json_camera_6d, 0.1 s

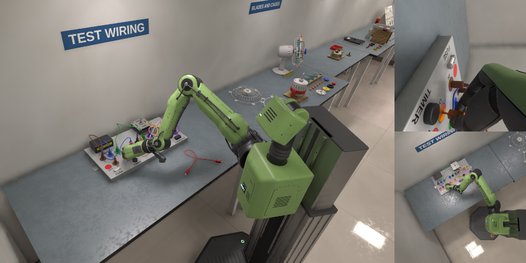R -344 109 1287, -54 9 84, -80 24 -54, 1, tips 16 35 124, 16 57 126, 7 45 62, -11 43 56. Base. Camera 957, 9 -79 -61
{"arm": {"position": [-0.344, 0.109, 1.287], "rotation": [0.251, 0.966, 0.058, -0.805, 0.241, -0.542], "gripper": 0.001, "thumb": [0.016, 0.035, 0.124], "index": [0.016, 0.057, 0.126], "middle": [0.007, 0.045, 0.062], "ring": [-0.011, 0.043, 0.056]}, "base": [0.000, 0.000, 0.000]}

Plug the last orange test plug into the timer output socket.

{"arm": {"position": [-0.345, 0.112, 1.289], "rotation": [0.246, 0.968, 0.055, -0.810, 0.237, -0.537], "gripper": 0.000, "thumb": [0.017, 0.047, 0.120], "index": [0.018, 0.044, 0.120], "middle": [0.007, 0.045, 0.062], "ring": [-0.011, 0.044, 0.055]}, "base": [0.000, 0.000, 0.000]}
